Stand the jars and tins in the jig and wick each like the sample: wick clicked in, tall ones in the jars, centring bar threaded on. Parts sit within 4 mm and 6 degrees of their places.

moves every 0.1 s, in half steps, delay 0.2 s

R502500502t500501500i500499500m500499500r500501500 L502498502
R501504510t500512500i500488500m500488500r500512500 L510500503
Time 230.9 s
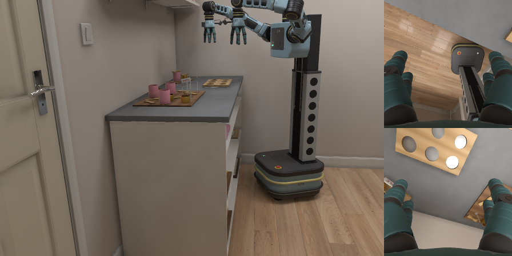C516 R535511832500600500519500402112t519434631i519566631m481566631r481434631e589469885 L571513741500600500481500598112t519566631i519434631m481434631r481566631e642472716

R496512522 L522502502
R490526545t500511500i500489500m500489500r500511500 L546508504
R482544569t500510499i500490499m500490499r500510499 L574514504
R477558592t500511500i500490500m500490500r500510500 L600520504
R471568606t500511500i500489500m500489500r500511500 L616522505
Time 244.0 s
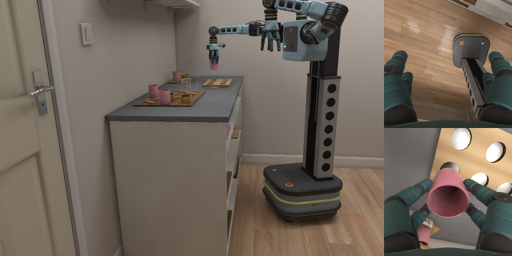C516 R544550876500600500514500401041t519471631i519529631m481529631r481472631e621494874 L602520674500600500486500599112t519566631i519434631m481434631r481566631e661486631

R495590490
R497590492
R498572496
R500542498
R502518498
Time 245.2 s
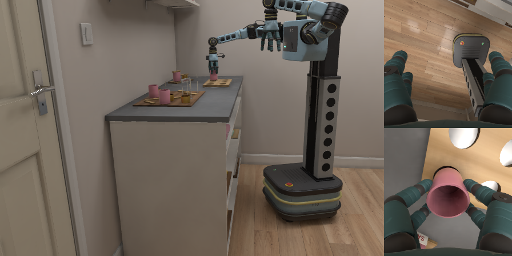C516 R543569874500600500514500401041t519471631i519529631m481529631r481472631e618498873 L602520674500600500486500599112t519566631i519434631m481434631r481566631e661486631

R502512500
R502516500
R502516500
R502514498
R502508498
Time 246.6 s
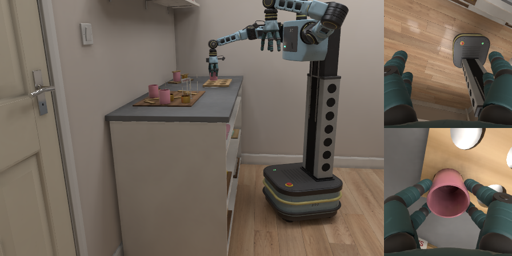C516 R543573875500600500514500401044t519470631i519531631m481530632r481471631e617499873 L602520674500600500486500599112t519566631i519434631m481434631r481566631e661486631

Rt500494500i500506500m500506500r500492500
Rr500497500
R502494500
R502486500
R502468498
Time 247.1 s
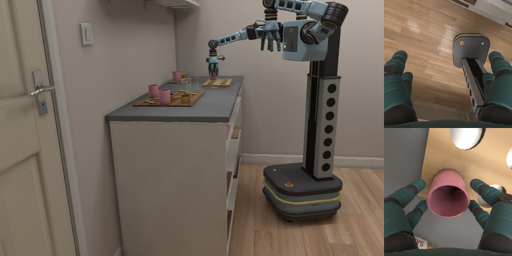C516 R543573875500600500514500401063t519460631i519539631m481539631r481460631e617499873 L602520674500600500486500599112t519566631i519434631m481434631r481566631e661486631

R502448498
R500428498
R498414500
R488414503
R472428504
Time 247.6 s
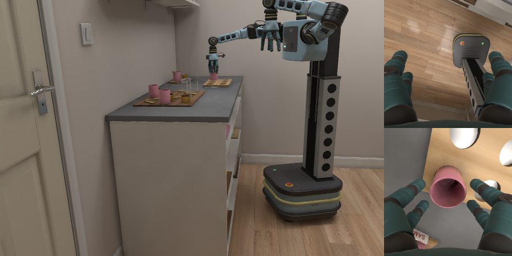C516 R543566875500600500514500401063t519460631i519539631m481539631r481460631e618498873 L602520674500600500486500599112t519566631i519434631m481434631r481566631e661486631

R459450505
R457472505
R470488502
R484494501
hold
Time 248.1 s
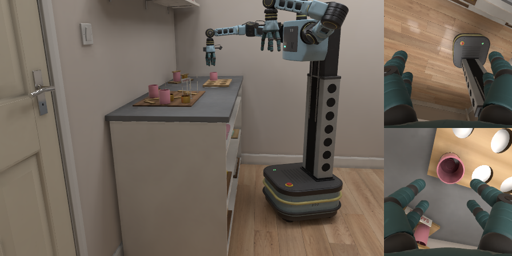C516 R537553876500600500514500401063t519460631i519539631m481539631r481460631e613494869 L602520674500600500486500599112t519566631i519434631m481434631r481566631e661486631

hold
hold
hold
hold
B505501507
B512503518
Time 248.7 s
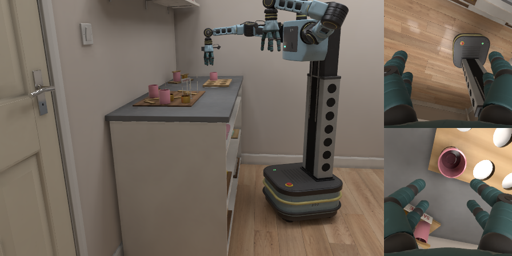C516 R534552876500600500514500401063t519460631i519539631m481539631r481460631e611494867 L602520674500600500486500599112t519566631i519434631m481434631r481566631e662486631

B521506532
B530509545
B538512556
B543514565
B547516572
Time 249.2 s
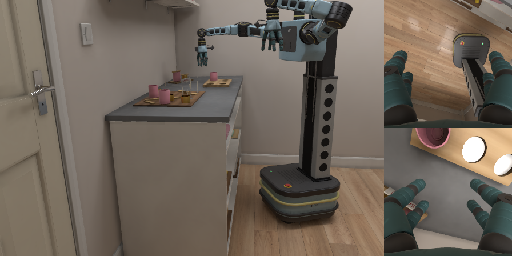C516 R518552861500600500522500402063t519460631i519539631m481539631r481460631e594494858 L602520665500600500478500598112t519566631i519434631m481434631r481566631e665486627

B550517577
B552518579
B552518579
B550517576
B546516571
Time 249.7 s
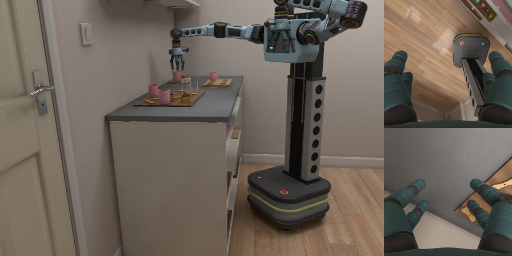C516 R479552810500600500544500410063t519460631i519539631m481539631r481460631e549494820 L605520638500600500456500590112t519566631i519434631m481434631r481566631e677486615

B541514563
B535511553
B528508541
B519505529
B510503515
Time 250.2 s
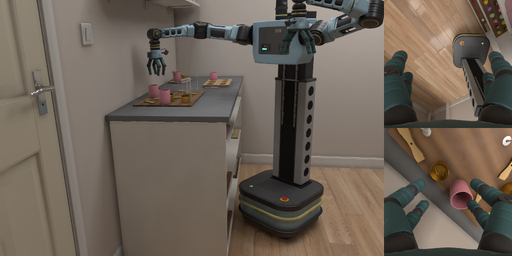C516 R449552740500600500566500425063t519460631i519539631m481539631r481460631e517494776 L617520609500600500434500575112t519566631i519434631m481434631r481566631e691486606

hold
hold
hold
hold
hold
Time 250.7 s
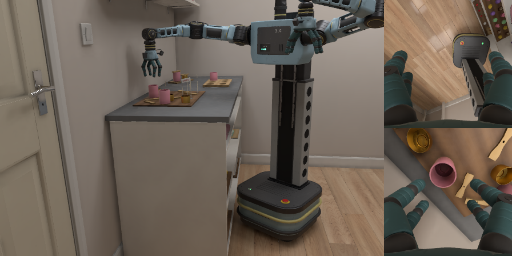C516 R446552726500600500570500429063t519460631i519539631m481539631r481460631e512494765 L620520604500600500430500571112t519566631i519434631m481434631r481566631e694486605

hold
hold
hold
hold
hold
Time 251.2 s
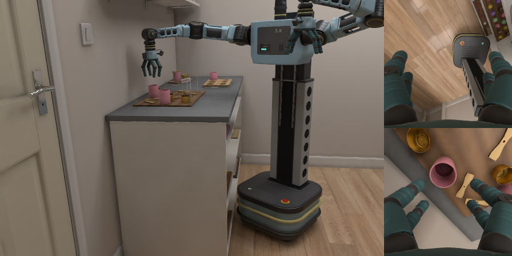C516 R445552725500600500570500429063t519460631i519539631m481539631r481460631e512494764 L620520604500600500430500571112t519566631i519434631m481434631r481566631e694486605

R502500500
R504506506
R503518512
R503540518
R502562520
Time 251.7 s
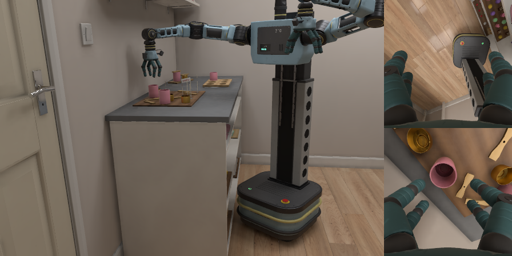C516 R445552725500600500570500429063t519460631i519539631m481539631r481460631e512494764 L620520604500600500430500571112t519566631i519434631m481434631r481566631e693486605

R503578516
R503582510
R504568504
R502548502
R502526502
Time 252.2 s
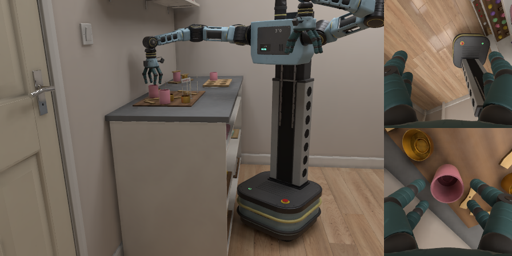C516 R445565729500600500570500429063t519460631i519539631m481539631r481460631e511498766 L620520604500600500430500571112t519566631i519434631m481434631r481566631e694486605

hold
hold
hold
hold
Rt500505500i500495500m500495500r500505500
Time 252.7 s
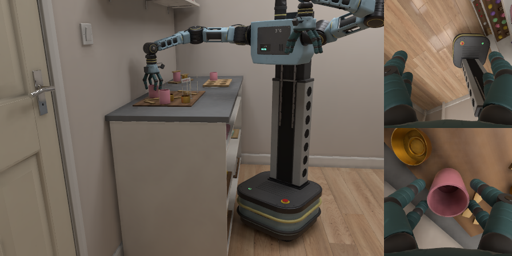C516 R445571729500600500570500429063t519460631i519539631m481539631r481460631e511500765 L620520604500600500430500571112t519566631i519434631m481434631r481566631e694486605

hold
Rt500505500i500495500r500505500
Rt500505500i500495500m500495500r500505500
Rt500505500i500495500m500495500r500505500
Rt500505500i500495500m500495500r500505500
Rt500505500i500495500m500495500r500505500
Rt500505500i500495500m500499500r500505500
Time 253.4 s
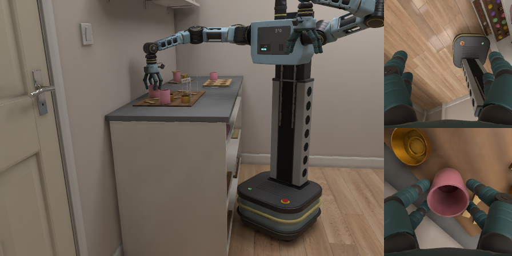C516 R445571729500600500570500429049t519468631i519533631m481532631r481467631e511500765 L620520604500600500430500571112t519566631i519434631m481434631r481566631e694486605

Rt500502499i500497499m500496499r500503499
Rt499506499i500491498m500489498r500509498
Rt499509498i500484496m500482496r500516496
Rt500511498i500483496m500481496r500517496
R504492500
R504482500
R502460500m500483495
R502432500
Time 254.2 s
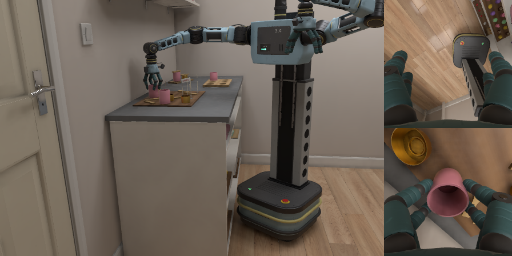C516 R445571729500600500570500429040t519472631i519528631m481529631r481471631e511500765 L620520604500600500430500571112t519566631i519434631m481434631r481566631e694486605

R504412502
R509402511
R516412523
R525428540
R528452546
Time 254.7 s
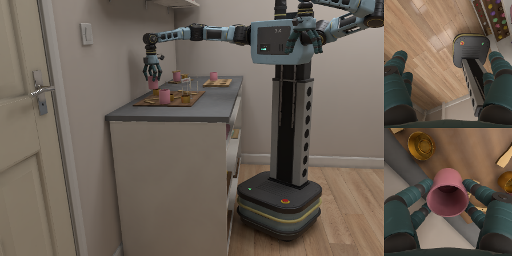C516 R446557730500600500570500429038t520473631i519527631m481529631r481471631e512497768 L620520604500600500430500571112t519566631i519434631m481434631r481566631e694486605

R527474544
R520488532
R513496517
hold
hold
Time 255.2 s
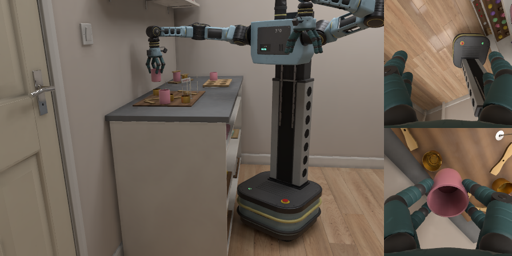C516 R450549738500600500570500429038t520473631i519527631m481529631r481471631e516496777 L620520604500600500430500571112t519566631i519434631m481434631r481566631e693486605

hold
hold
B499500497
B495501488
B489503475
B482505461
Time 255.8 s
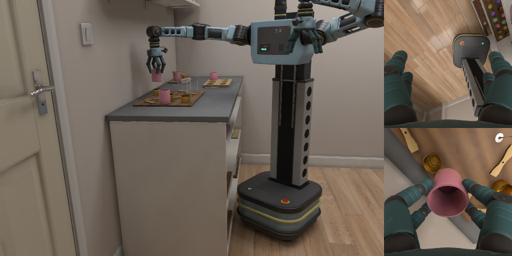C516 R450549738500600500570500429038t520473631i519527631m481529631r481471631e516497778 L620520604500600500430500571112t519566631i519434631m481434631r481566631e693486605

B477507449
B472508439
B469509431
B467510425
B466511422
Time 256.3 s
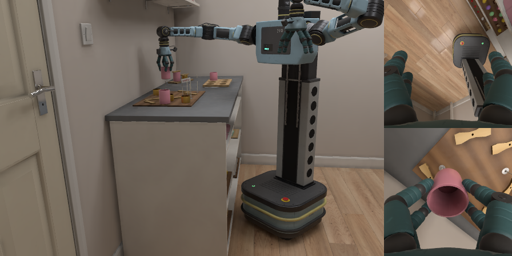C516 R465549770500600500559500419038t520473631i519527631m481529631r481471631e536497799 L612520611500600500441500581112t519566631i519434631m481434631r481566631e685486601

B465511421
B465511422
R504496498 B467510426
B470509432
B474508441
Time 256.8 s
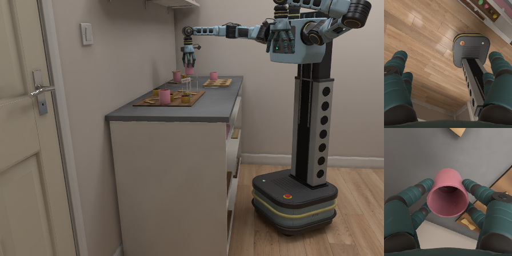C516 R502549821500600500534500406038t520473631i519527631m481529631r481471631e579497829 L601520628500600500466500594112t519566631i519434631m481434631r481566631e668486598

B479506452
B484504465
Ri501487497m501484496r501516496 B490503478
hold
hold
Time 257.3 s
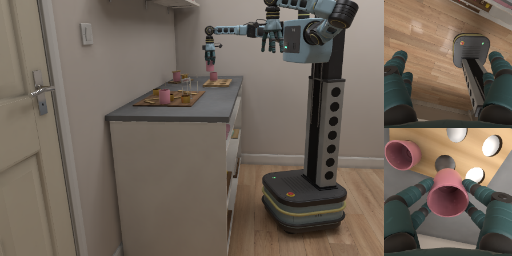C516 R537549850500600500515500401038t520473631i519527631m481529631r481471631e613497843 L596520642500600500485500599112t519566631i519434631m481434631r481566631e656486599

hold
hold
hold
Ri501487497m501484496r501516496
Ri501487497m501484496r501516496
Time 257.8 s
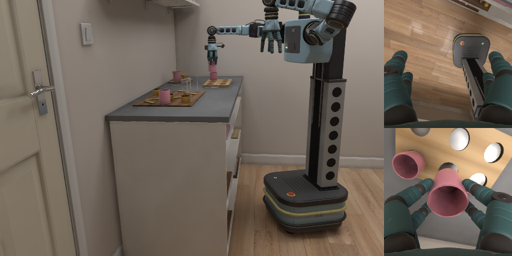C516 R540549851500600500514500401038t520473631i519527631m481529631r481471631e616497843 L595520642500600500486500599112t519566631i519434631m481434631r481566631e655486599

Ri501487497m501484496r501516496
Ri501487497m501484496r501516496
Ri501487497m501484496r501516496
Ri501487497m501484496r501516496
Rt498509498i501487497m501484496r501516496
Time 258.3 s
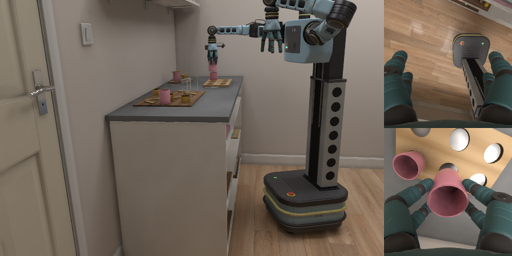C516 R540549851500600500514500401038t520473631i519527631m481529631r481471631e616497843 L595520642500600500486500599112t519566631i519434631m481434631r481566631e655486599

Ri502487497m502484496r502516496
R502500498i502487497m502484496r502516496
R498514498i502487497m502483496r502516496
R496534496i502487497m502483496r502516496
R494566496i502487497m502483496r502516496
R492590495i502487497m502483496r502516496
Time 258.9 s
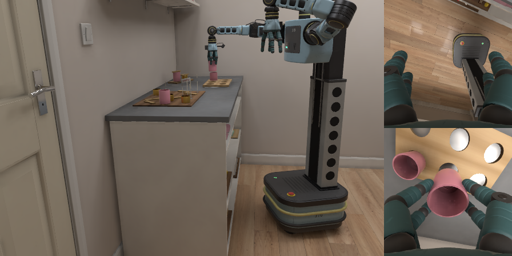C516 R540550851500600500514500401038t519473631i519527631m481529631r481471631e616497843 L595520642500600500486500599112t519566631i519434631m481434631r481566631e655486599

R494586496i502487497m502483496r502516496
R498568496t499509497i502487497m502483496r502516496
R502538498i502487497m502483496r502516496
Ri502487497m502483496r502516496
Ri502487497m502483496r502516496
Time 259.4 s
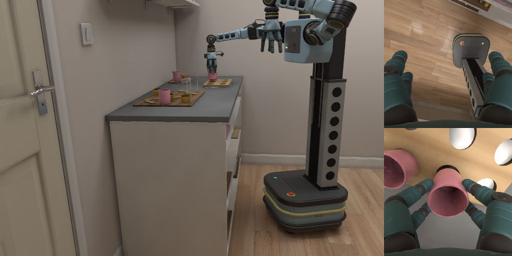C516 R538565851501600500514500401038t519473631i519527631m481529631r481471631e614500842 L595520642500600500486500599112t519566631i519434631m481434631r481566631e655486599

Rt499509498i502487497m502483496r502516496
Ri502487497m502483496r502516496
Ri502487497m502483496r502516496
R502502500i502487497m502483496r502516496
R502510500i502487497m502483496r502516496
R502516500i502487497m502483496r502516496
R502520498i502487497m502483496r502516496
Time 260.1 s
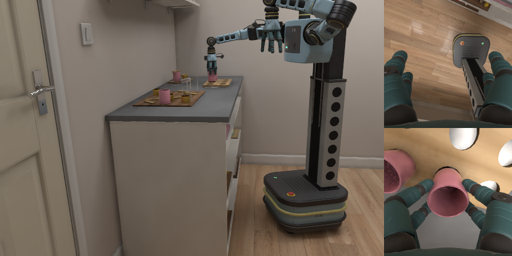C516 R538567851500600500514500401038t519473630i519527631m481529631r481471631e614500842 L595520642500600500486500599112t519566631i519434631m481434631r481566631e655486599

R502518498i502487497m502483496r502516496
R502516498i502487497m502483496r502516496
R502510498i502487497m502483496r502516496
Ri502487497m502483496r502516496
Ri502487497m502483496r502516496
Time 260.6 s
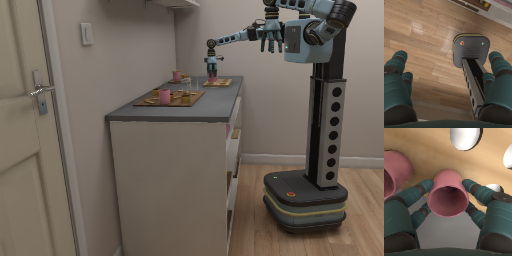C516 R538572851500600500514500401038t519473630i519527631m481529631r481471631e613501842 L595520642500600500486500599112t519566631i519434631m481434631r481566631e655486599

Ri502487497m502483496r502516496
Ri502487497m502483496r502516496
Ri502487497m502483496r502516496
Rt499506499i501491498m501488497r501512497
Rt500502500i500497500m500497500r500503500
Rt500499500i500501500m500501500r500499500
Rt500497500i500503500m500503500r500497500
Rt500495500i500506500m500505500r500495500
Rt499489500i500512500m500510500r500490500
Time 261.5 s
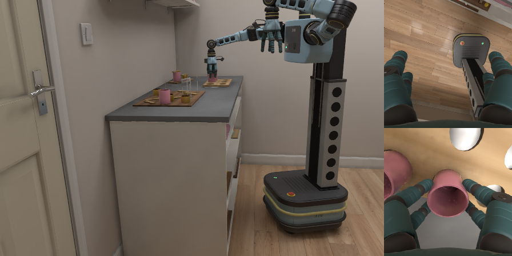C516 R538572851500600500514500401040t519472631i519528631m481530631r481470631e613501842 L595520642500600500486500599112t519566631i519434631m481434631r481566631e655486599

Rm500508500
Rt499494500i500506500m500505500r500495500
Rm500501500r500499500
hold
R502496500
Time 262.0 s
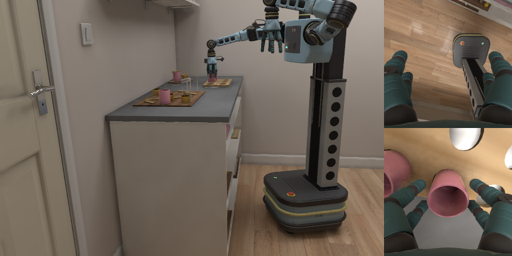C516 R538572851500600500514500401062t518461631i519539631m481539631r481461631e613501842 L595520642500600500486500599112t519566631i519434631m481434631r481566631e655486599

R502488500
R502474500
R502452498
R500430496
R496416494
R489412487
R476428472
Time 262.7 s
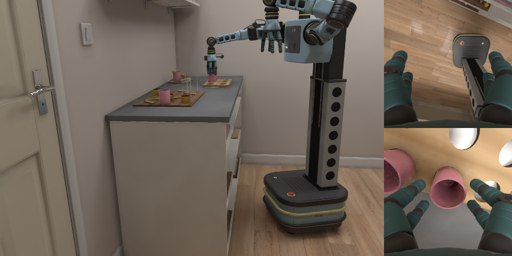C516 R538566851500600500514500401062t518461631i519539631m481539631r481461631e614500843 L595520642500600500486500599112t519566631i519434631m481434631r481566631e655486599

R465448461e462474475
R463472459
R471486466
R484494479
hold
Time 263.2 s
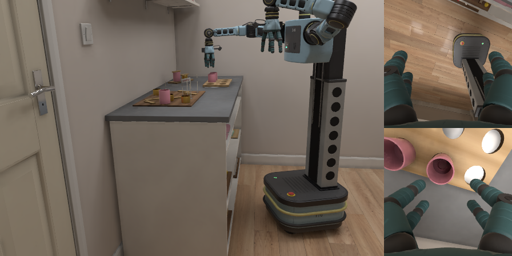C516 R533553845500600500514500401062t518461631i519539631m481539631r481461631e610496840 L595520642500600500486500599112t519566631i519434631m481434631r481566631e655486599

hold
hold
hold
B501500501
B504503508
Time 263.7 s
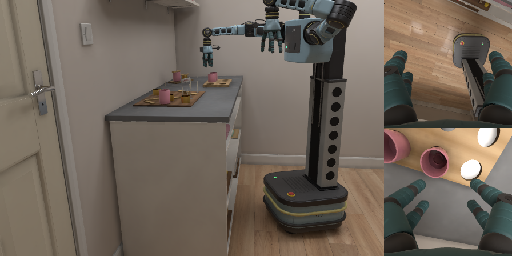C516 R531552843500600500514500401062t518461631i519539631m481539631r481461631e607495838 L595520642500600500486500599112t519566631i519434631m481434631r481566631e655486599

B509509519
B515516533
B522522545
B527527557
B531531566
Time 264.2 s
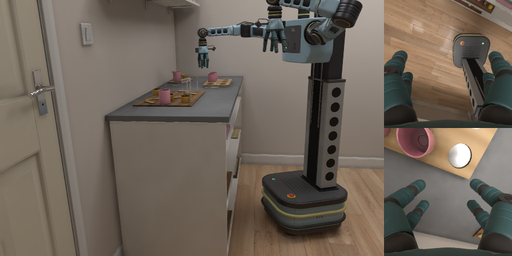C516 R520552829500600500520500402062t518461631i519539631m481539631r481461631e599495831 L598520633500600500480500598112t519566631i519434631m481434631r481566631e659486595

B533535573
R504498500 B535538577
B536539579
B536538579
B535537577
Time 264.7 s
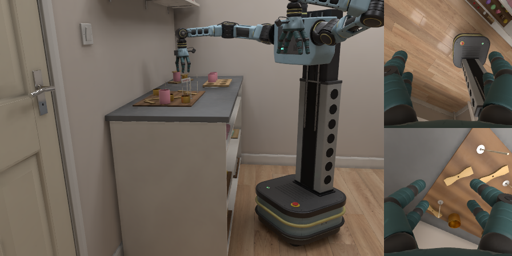C516 R489553774500600500541500409062t518461631i519539631m481539631r481461631e564495791 L608520601500600500458500591112t519566631i519434631m481434631r481566631e678486576

B533535572
B530531564
B526526555
B521520544
B515515531
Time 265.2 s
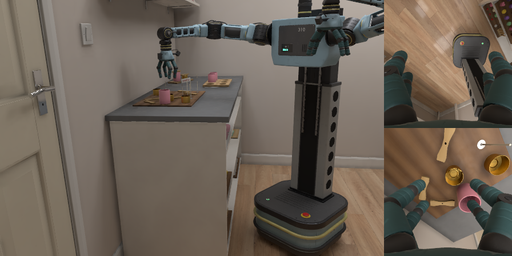C516 R469552696500600500566500424062t518461631i519539631m481539631r481461631e537495739 L632520563500600500434500576112t519566631i519434631m481434631r481566631e704486561

B508508518
hold
hold
hold
hold
